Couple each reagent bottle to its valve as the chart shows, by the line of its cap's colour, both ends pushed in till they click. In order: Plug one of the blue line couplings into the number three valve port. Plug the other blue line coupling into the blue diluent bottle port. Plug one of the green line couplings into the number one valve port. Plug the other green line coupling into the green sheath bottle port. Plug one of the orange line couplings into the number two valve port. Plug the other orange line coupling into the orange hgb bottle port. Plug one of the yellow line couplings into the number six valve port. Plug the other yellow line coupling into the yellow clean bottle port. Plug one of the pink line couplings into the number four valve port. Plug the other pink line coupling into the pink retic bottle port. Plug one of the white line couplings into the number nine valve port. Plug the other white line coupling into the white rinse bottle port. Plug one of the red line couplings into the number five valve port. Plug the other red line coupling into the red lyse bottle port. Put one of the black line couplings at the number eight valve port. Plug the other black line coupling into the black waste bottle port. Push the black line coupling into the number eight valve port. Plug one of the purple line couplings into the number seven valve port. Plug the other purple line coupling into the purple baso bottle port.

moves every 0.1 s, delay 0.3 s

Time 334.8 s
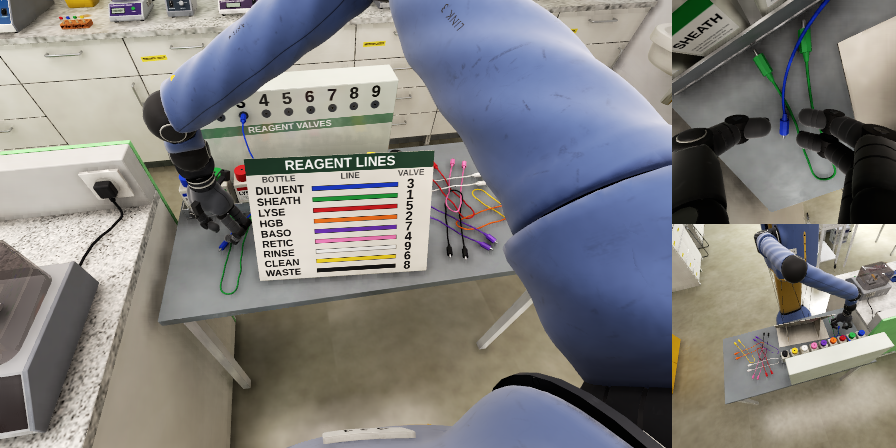C550 R427668383500600500591500460030t500473658i515526660m485526660e518521379

R499511495501492500500
R499512496500496500500
R499511498500498500500
R499509499
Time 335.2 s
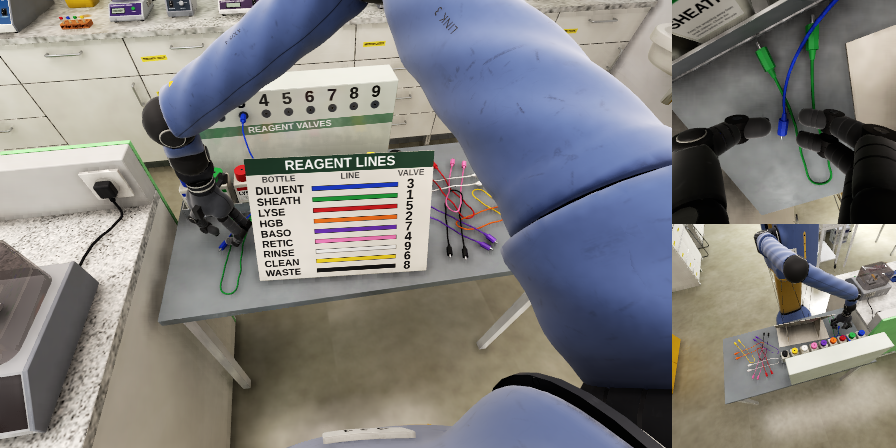C550 R427671381501600500595499469030t500473658i515526660m485526660e516522379

R500505499
R500503498
hold
R499501499m500500501
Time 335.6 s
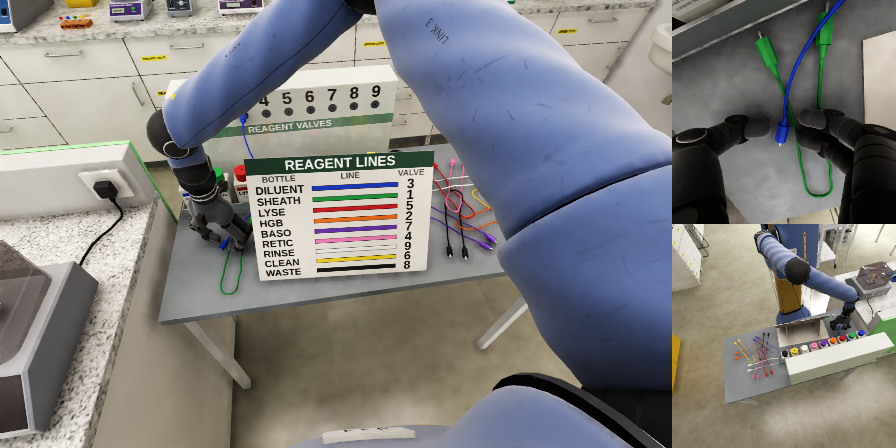C550 R427676381501600500596499473030t500473658i515526660m485526660e515525379

hold
hold
R501500498t500503500i500497500m500498501
R502500498t500505500i500495500m500496501
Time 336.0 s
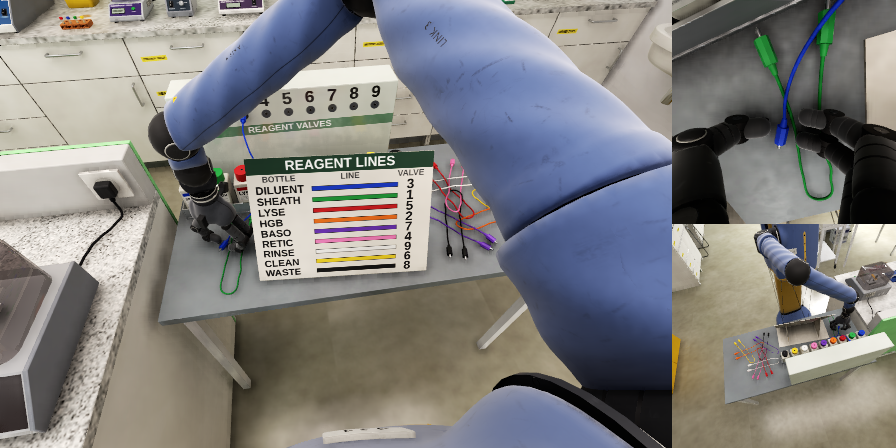C550 R427677381501600500596499473030t500473658i515526660m485526659e514526379

R501500498m500496501
Ri500495500m500495500
Rt500502500i500495500m500495500
Rt500502500i500495500m500495500
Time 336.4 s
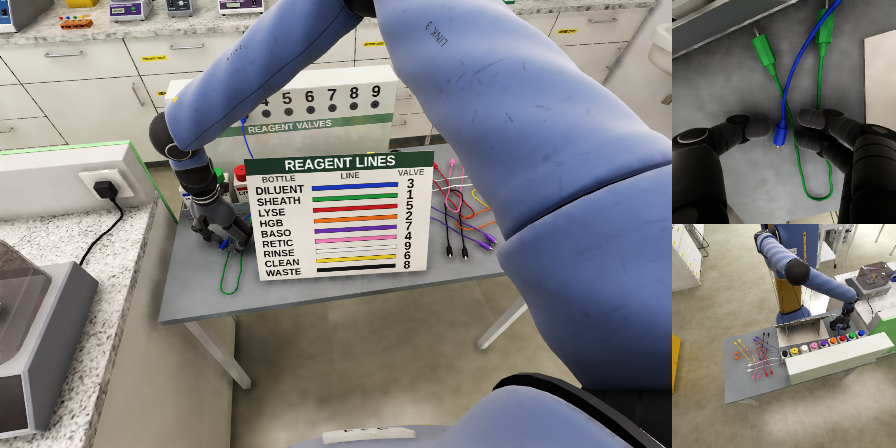C550 R428677380501600500596499473024t500477658i515523660m485523660e515526379

Rt500503500i500495500m500495500
Rt500503500i500495500m500495500
Rt500504500i500495500m500495500
Rt500498500i500495500m500495500
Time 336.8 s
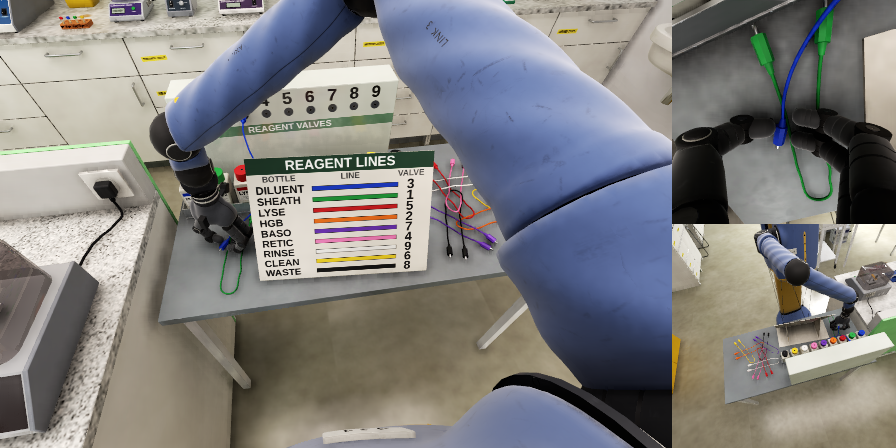C550 R428677380500600500596500473017t500479658i515518660m485519660e515526379

Ri500495500m500495500
Ri500495500m500495500
Ri500495500m500495500
Ri500495500m500495500
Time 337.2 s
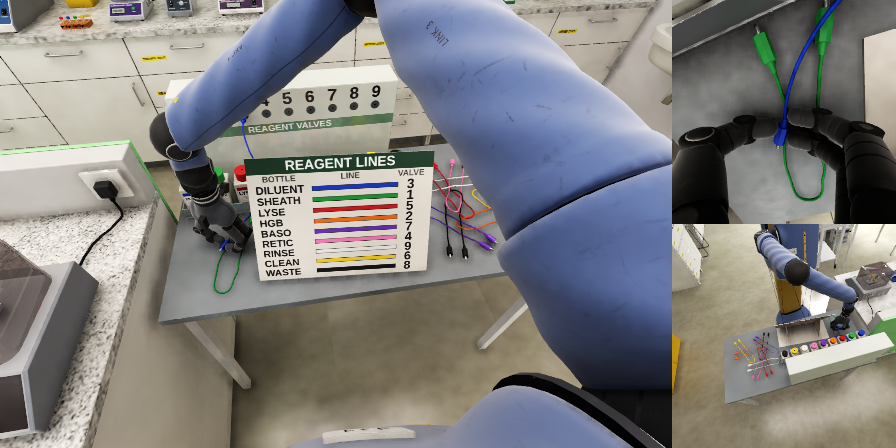C550 R428677380500600500596500473009t500481659i515513660m485514660e515526379

Ri500494500m500494500
Rm500494499
Rt500506499i500497498m500497498
R499499499t500511496i500494496m500494496
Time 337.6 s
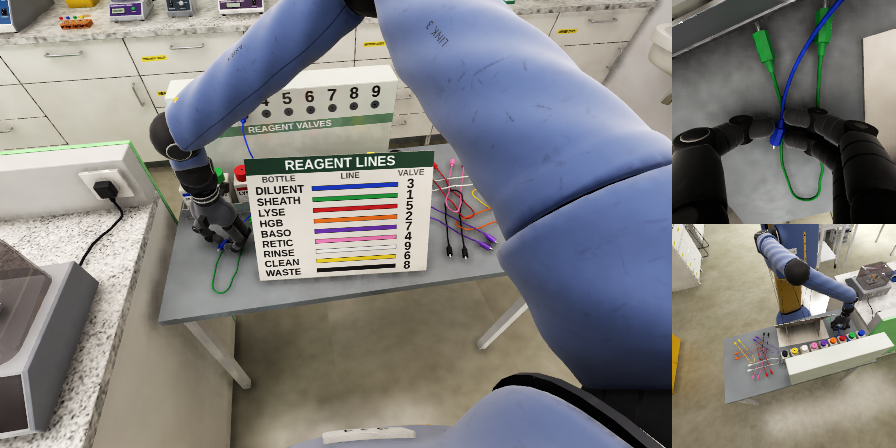C550 R428677380500600500596500473008t500477659i515508661m485509661e515526379

R499498499t500516493i500491494m500491494
R500496499t500516492i500489493m500489493
R500493499
R499490499m500488493
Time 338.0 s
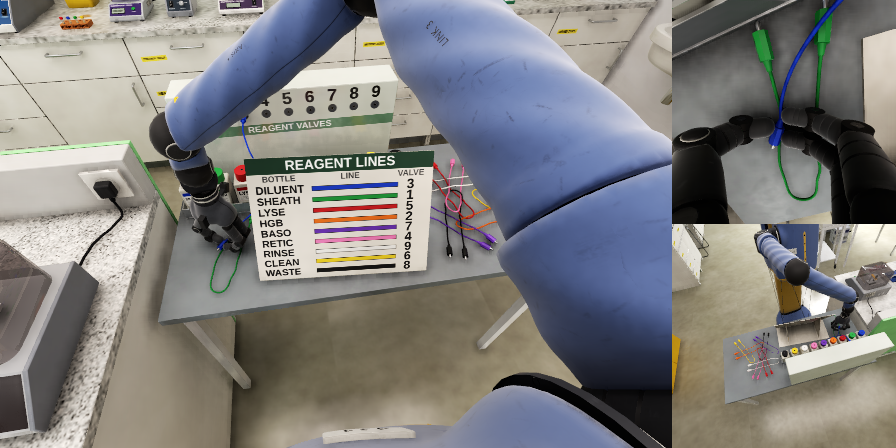C550 R428677380500600500596500473006t500478659i515506661m485508661e515526379

R499488499t500513494e501493499
R500488499t500512495i500490494m500489494e499492498
R500492499t500510496i500492495m500490495
R499495499i500491495
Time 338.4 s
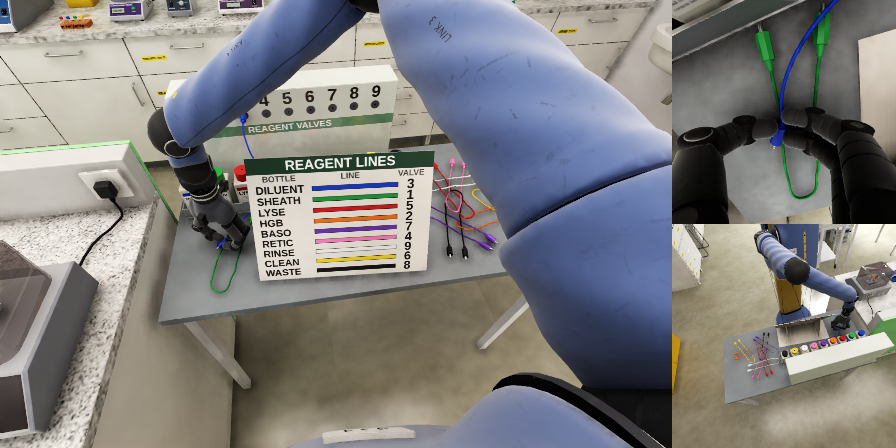C550 R428674380500600500596500473003t500481658i515506661m485509661e516524379

R499497499
hold
hold
hold
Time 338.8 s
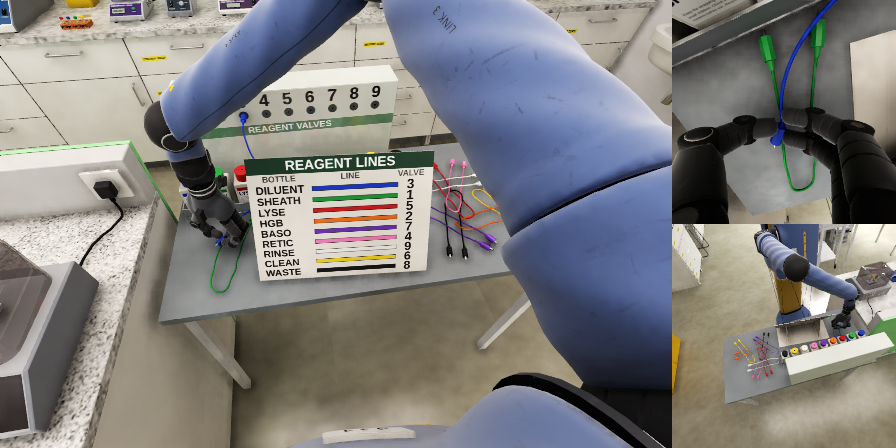C550 R428671380500600500596500473004t500481659i515506661m485509662e516521379

hold
hold
R500498499
R499496499
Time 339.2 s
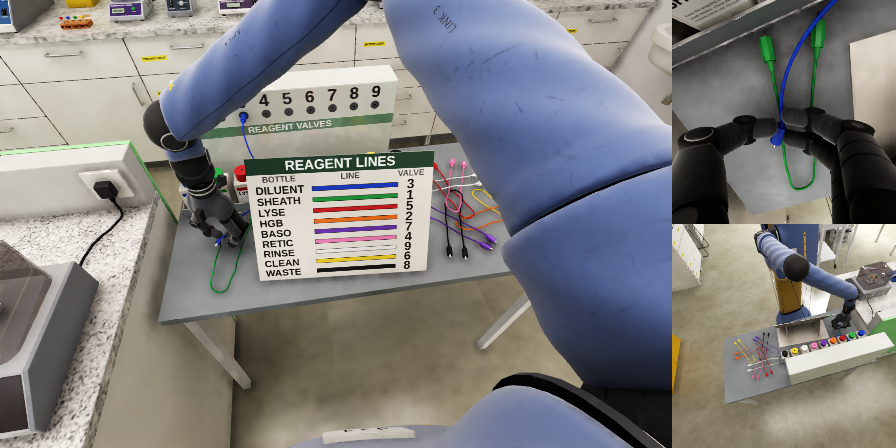C550 R428671380500600500596500473004t500481659i515506661m485509662e516521378

R499492499
R499484500501499500500
R498476501502498501500
R496468505503496503500
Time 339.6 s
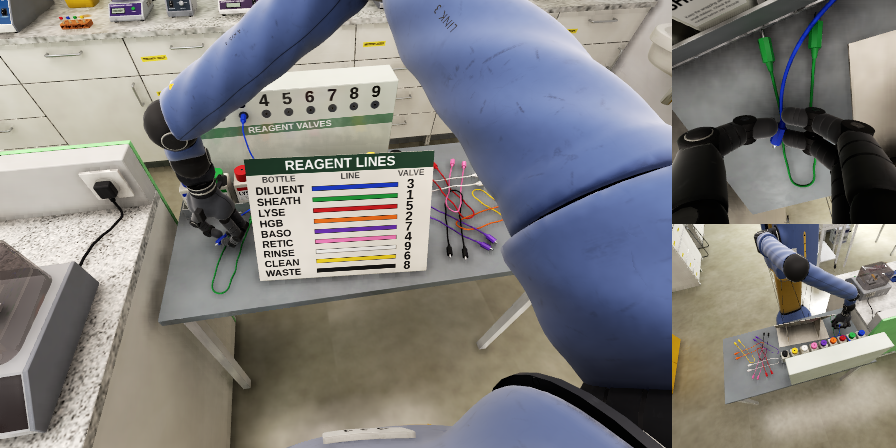C550 R428670380500600500596500473004t500481659i515506661m485509662e516520378

R494460510505494504500t500511494i500490494m500489493
R492455514508492506500t500512494i500489494m500488493e514468493
R490452516509490507500t500513493i500488493m500487492e517466492
R490452517509490508500t500514493e521469493
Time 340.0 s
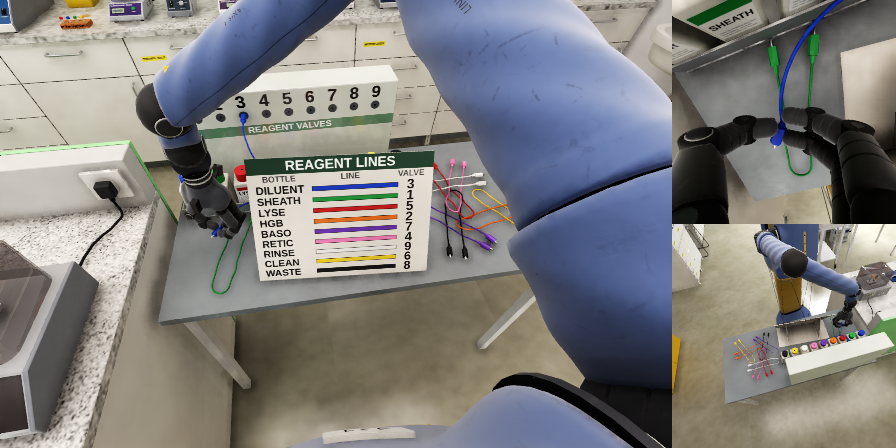C550 R427658383497600504597504478004t500481659i515506661m485509662e521510377

R490454519510489509500i500488492
R490464523513488509500
R490475526515487508500
R491487528518486508500
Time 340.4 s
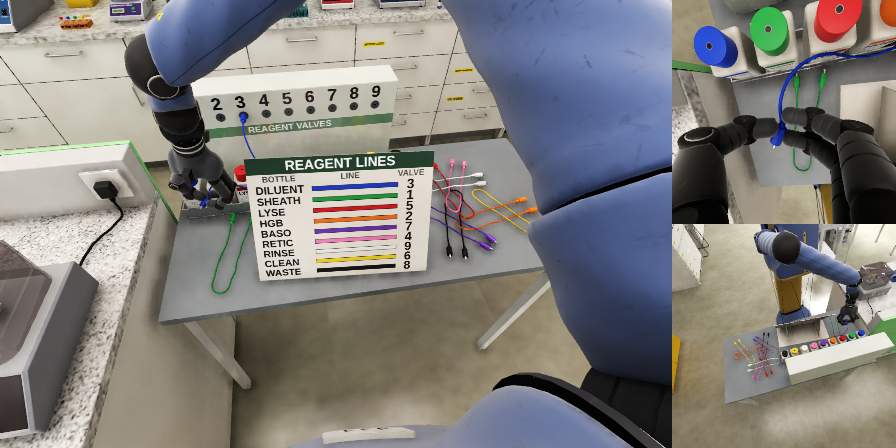C550 R422638391485597516598517494003t500482659i515506662m485509662e530495373

R492495531521486508500
R496499530523486508500e520517511
R499499528524487507500e526526515
R500500524526489506500e525537518
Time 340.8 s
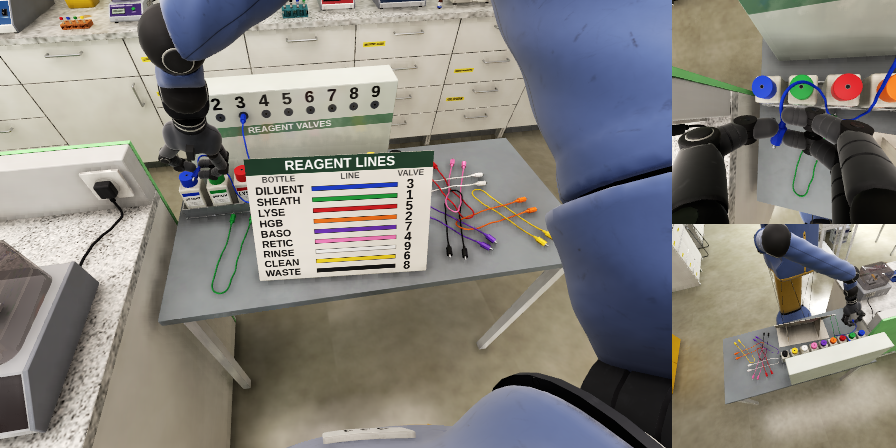C550 R418629402470590532595526516003t500482659i515506662m485509662e535492373

R497500519529492505500e518539517
R493500509531495504500e504541515
R488499498531498503500e487538511
R483497488532502501500e462535506
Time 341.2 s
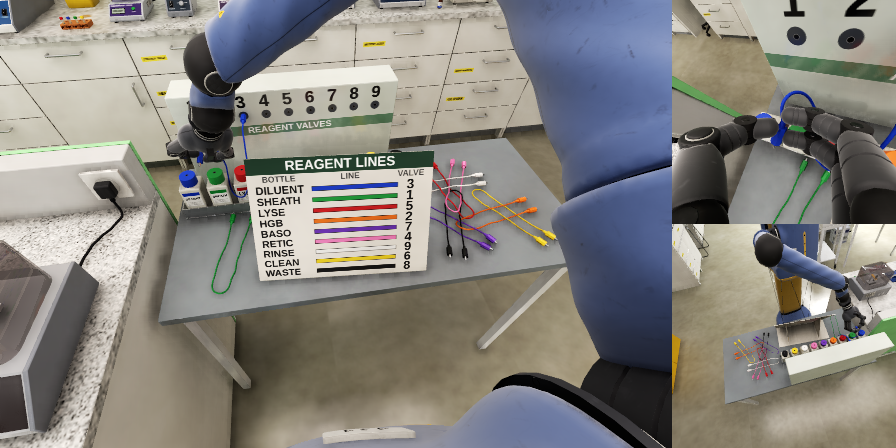C550 R417627417453568557586521546003t500482659i515506662m485509662e545504379

R480495481531505500500e448542504
R478497478529506501500e451554503
R480501482525506502500
R486507492520504502500
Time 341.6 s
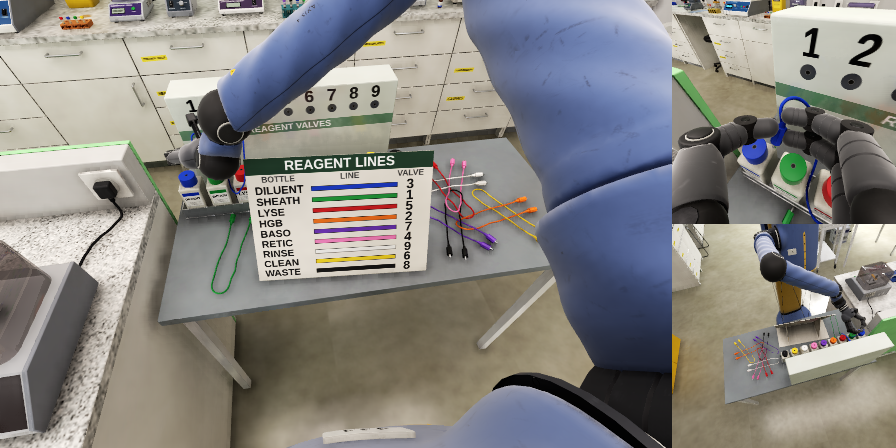C550 R412626418451540577585503553003t500482659i515506661m485509662e538515381

R490512499515501503500
R493510501510500503500
R495507500505500502500
R499504500502500501500t500512494i500489493m500487493
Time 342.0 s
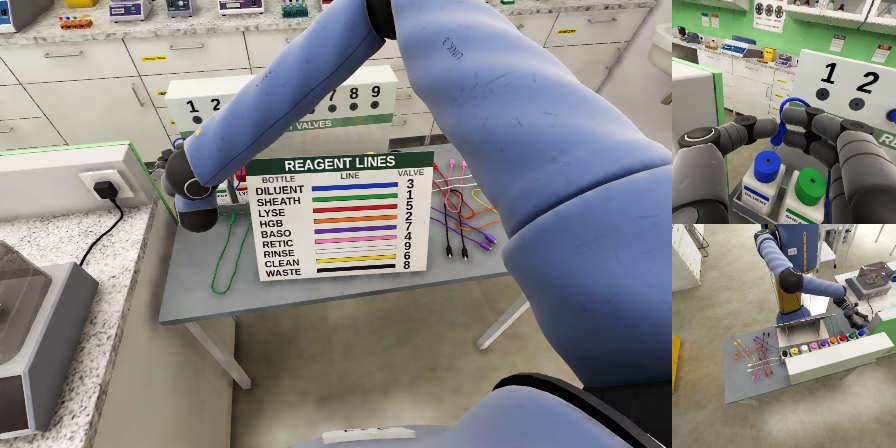C550 R405625413457510590588486544003t500482659i515506662m485509662e521534382

R500500500t500510495i500491494m500489494
hold
hold
hold
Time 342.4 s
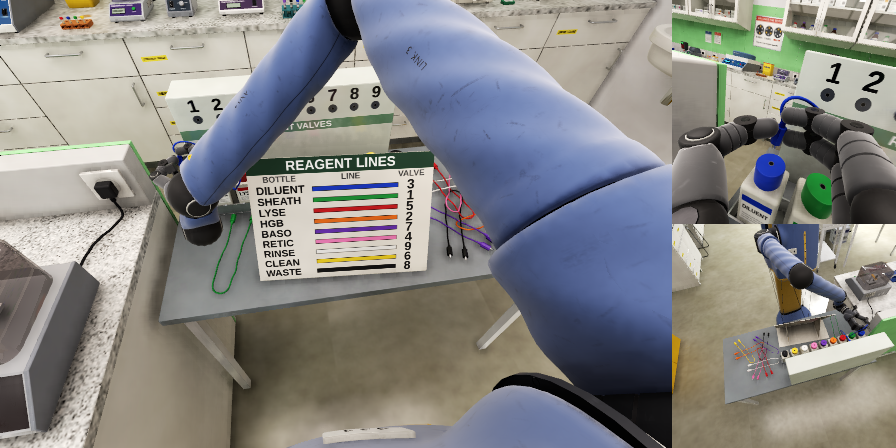C550 R404628414456499590589484543003t500482659i515506662m485509662e510533379

hold
R499502497
R500505496501500501500
R500508495
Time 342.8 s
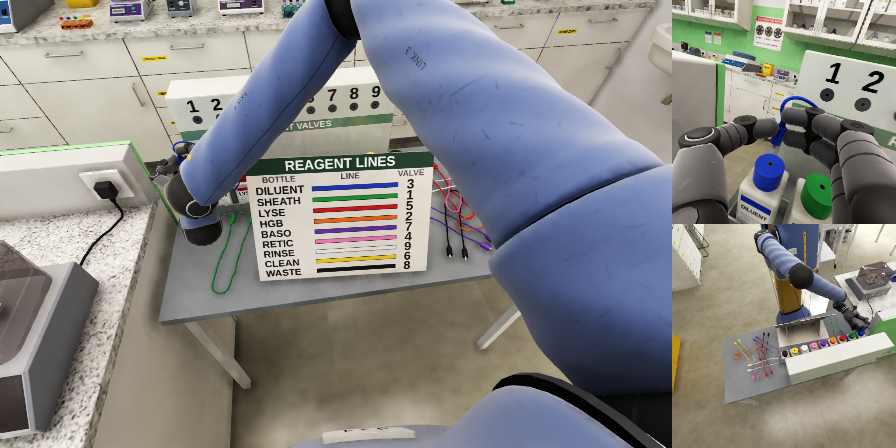C550 R403628414456500590589484543003t500482659i515506662m485509662e510533379

R500510495501500500500
R501509496501500500500
R501506496
R500504497501500500500
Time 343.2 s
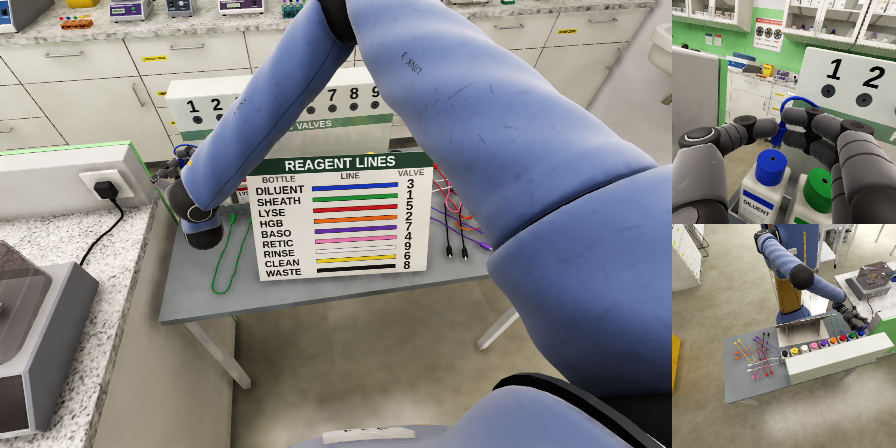C550 R404631413456498590589485543003t500482659i515506662m485509662e509535379

R499503499
R498502500
R498502500
R498501500
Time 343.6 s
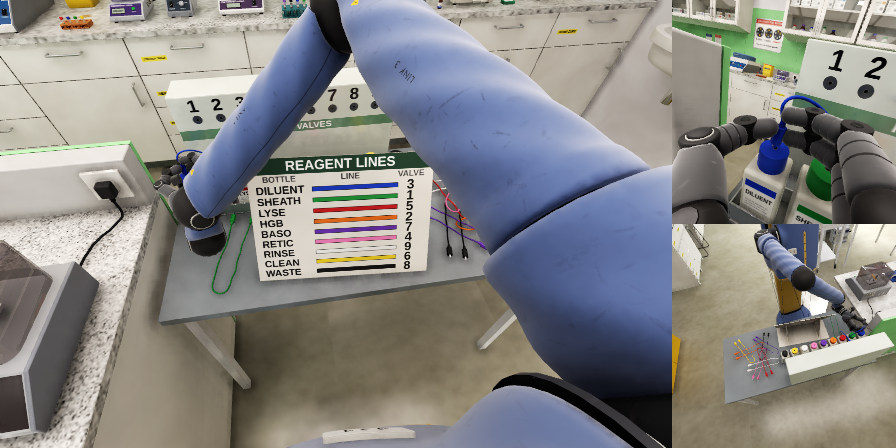C550 R404634412456497590589484543003t500482659i515506662m485509662e506537378

R498500501
R498500502t500511494i500489493m500488493
Rt500512494i500488493m500487493
R499501500t500514493i500487492m500486492
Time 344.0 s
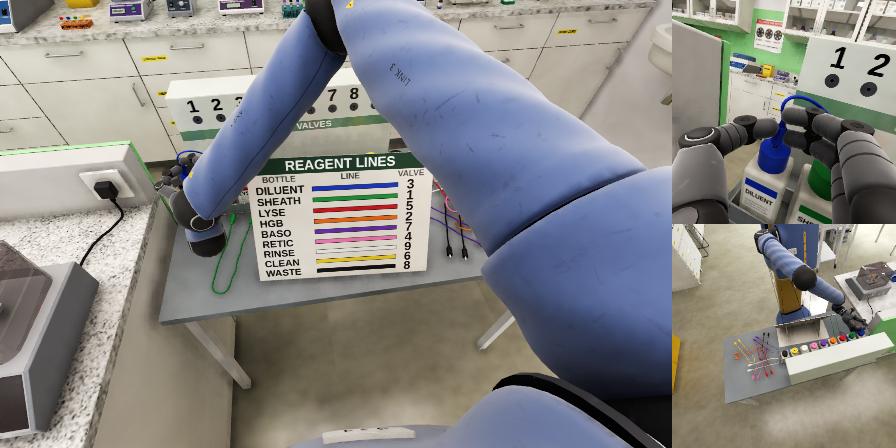C550 R404635413456497590589484543003t500482659i515506662m485509662e505537378

R500502499
R500503498
R500504498
R500505498
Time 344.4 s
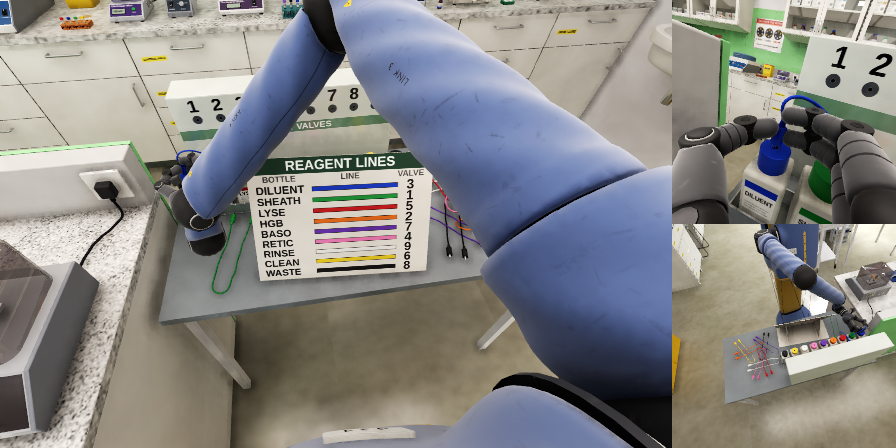C550 R403635414456497590589484543003t500482659i515506662m485509662e505537378

R500506498
R500507498
R500508498
R500509499
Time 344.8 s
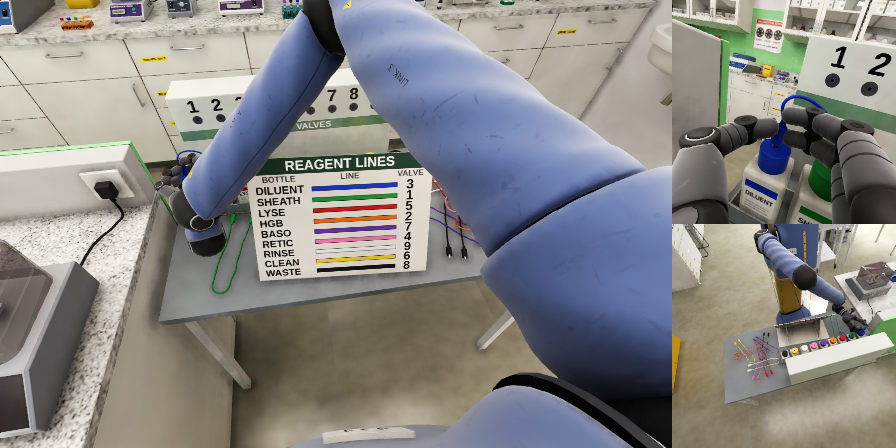C550 R403636414456497590589484543003t500482659i515507662m485509662e505537378

R499511499
R499512499
R500514499
R500515498
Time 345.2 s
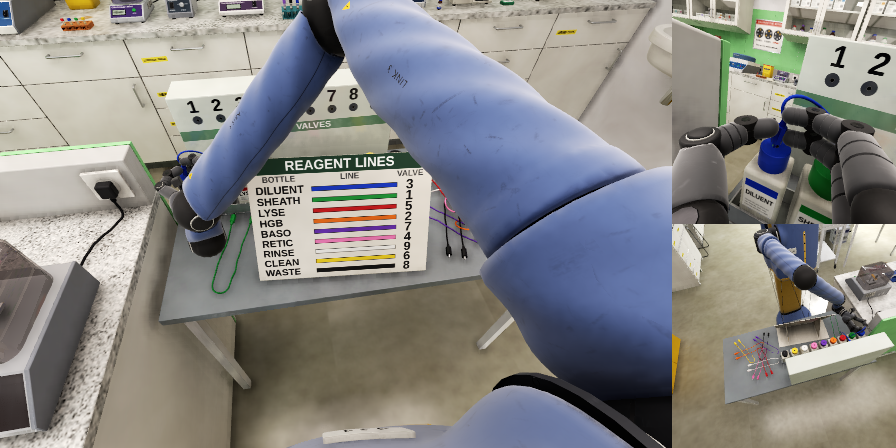C550 R403636414456497590589485543003t500483659i515507662m485509662e504538379

R500515497
hold
hold
R501503498
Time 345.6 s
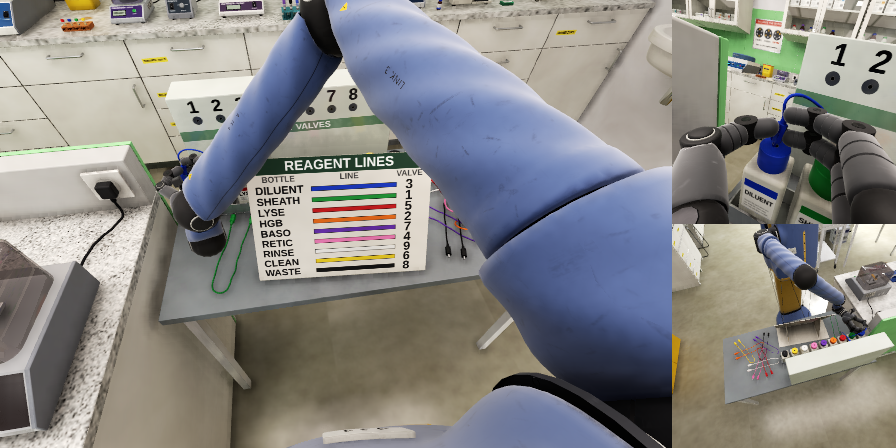C550 R402638415456497590589485543004t500482660i515509664m485508662e503539378

R501500498
R501499498
R501498499
hold
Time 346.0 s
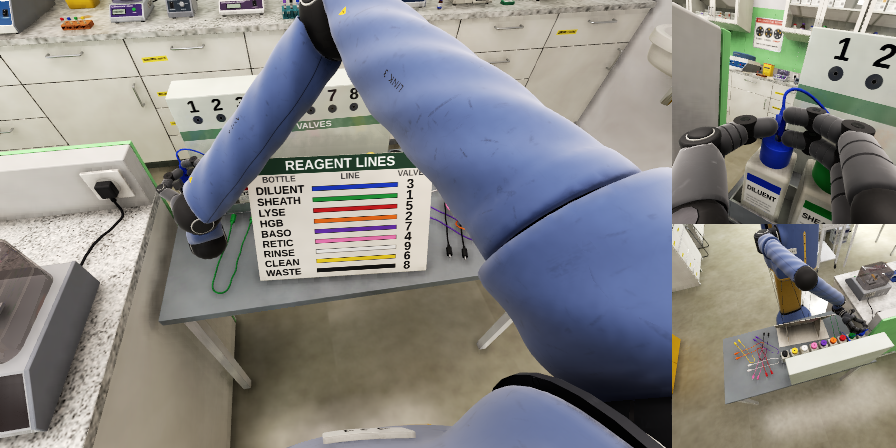C550 R403638414456497590589485543004t500481661i515508663m485508662e503539378

hold
hold
hold
R499498499
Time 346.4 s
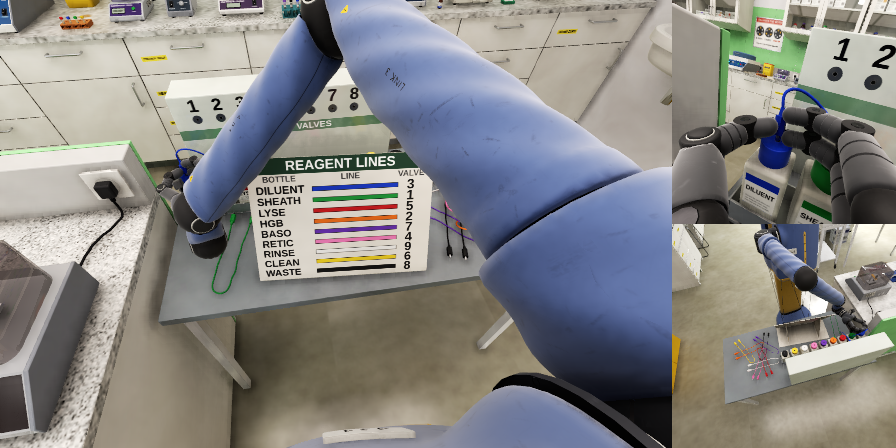C550 R403638413456497590589484543004t500481661i515508663m485508662e504539377

R499496499
R499493498
R500491498
R500489499
R499488499
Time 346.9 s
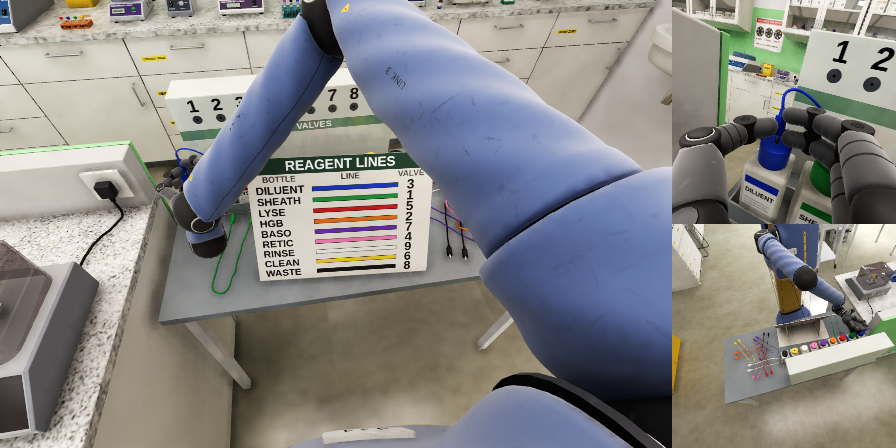C550 R403637413456497590589484543004t500481661i515508663m485508662e505538378

R499489498
R499491498
R499493499
R499495499
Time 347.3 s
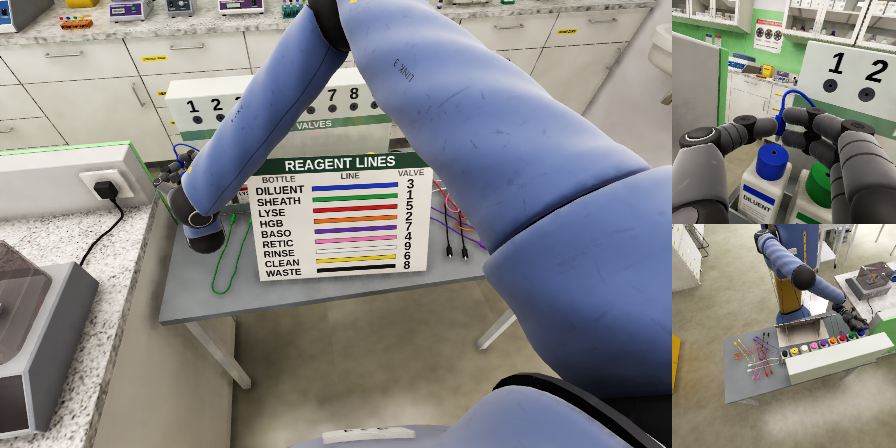C550 R403632413456497590589484543004t500481661i515508663m485508662e507536378

hold
hold
hold
R499497499
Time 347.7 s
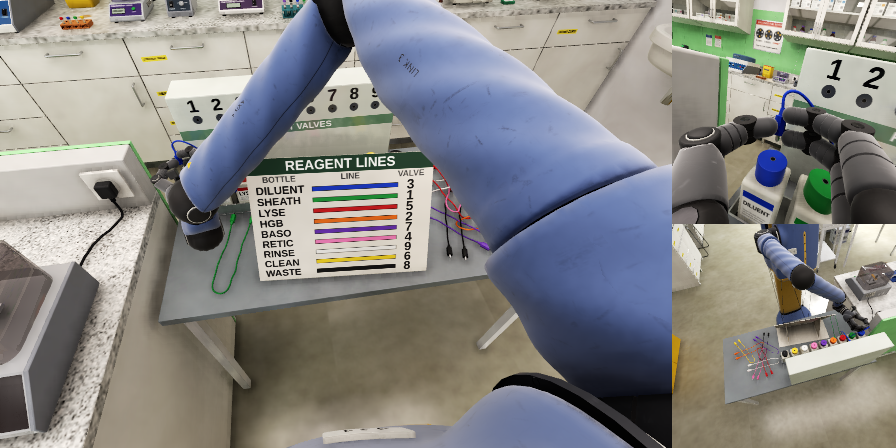C550 R403630413456497590589484543004t500481661i515508663m485508662e508535379

R499495498
R500492498
R500490499
R500488499500500500500
R501488497498499500500
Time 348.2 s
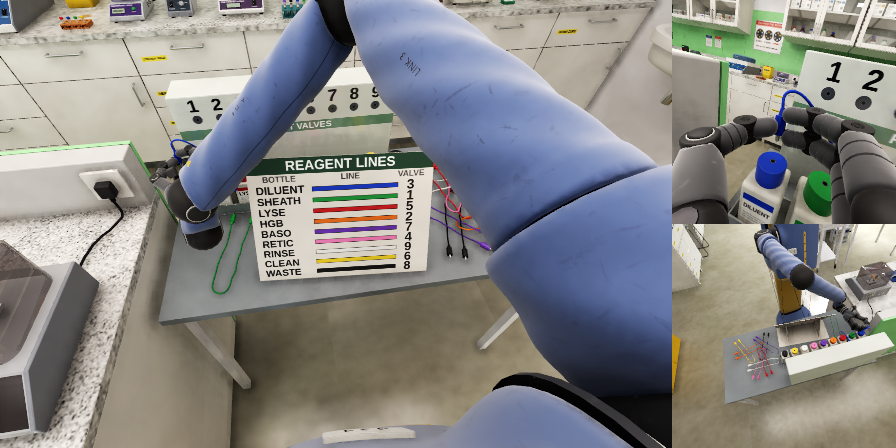C550 R403629413456497590589484543004t500481661i515508663m485508662e509534379

R503491494493497499500
R506495492488495498500
R510498490483493497500e507443489
R512501487479492495500e519438488
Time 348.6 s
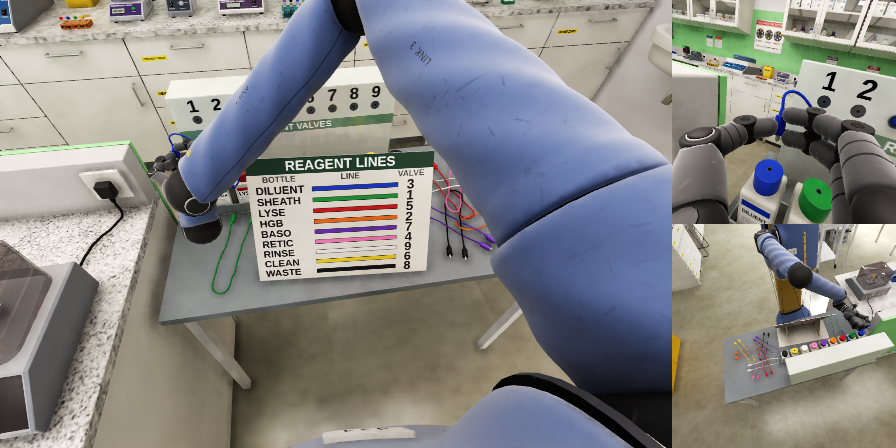C550 R404624412454502589588486546004t500481661i515508663m485508662e513528379

R512502483475492493500e536452495
R512500479472494492500e545466500
R509497477473499492500e533477499
R506495475476504492500e512484496
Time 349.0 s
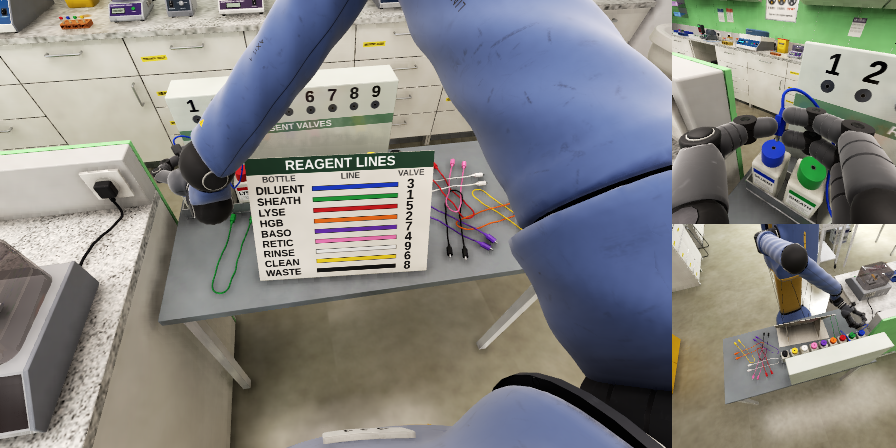C550 R409626407446530579582497557004t500481661i515508663m485508662e523507377

R503495473478510491500e492485492
R502494473479516491500e477484488
R503495473479520490500e470485486
R505497475478520489500
